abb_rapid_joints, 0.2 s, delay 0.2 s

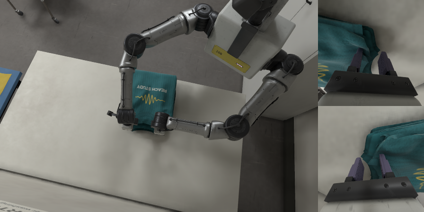R joints 91 28 -112 67 100 -75 -82, 639 -232 78, -6 -3 -100, -87 -48 7, 42. L joints 83 -1 -97 64 90 -81 4, 560 -88 79, -6 -2 -100, 87 48 -6, 42. Torso joints 278. Base. Camera 787 30 1138, -29 -18 -94, -60 80 3
T_ROB_R: MoveAbsJ [91.3,28.5,-111.9,67.2,100.0,-74.7,-82.2], vmax, fine, tool0;
T_ROB_R: g_MoveTo 42.2;
T_ROB_L: MoveAbsJ [83.0,-1.1,-97.2,64.1,90.4,-80.7,4.2], vmax, fine, tool0;
T_ROB_L: g_MoveTo 42.2;
Set_torso [277.9];
Set_base [0.0,0.0,0.0];

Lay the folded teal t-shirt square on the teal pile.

T_ROB_R: MoveAbsJ [90.9,28.6,-112.0,67.4,99.8,-74.8,-82.1], vmax, fine, tool0;
T_ROB_R: g_MoveTo 35.2;
T_ROB_L: MoveAbsJ [82.2,-1.1,-97.1,63.8,90.6,-80.5,3.9], vmax, fine, tool0;
T_ROB_L: g_MoveTo 35.2;
Set_base [0.0,0.2,0.0];
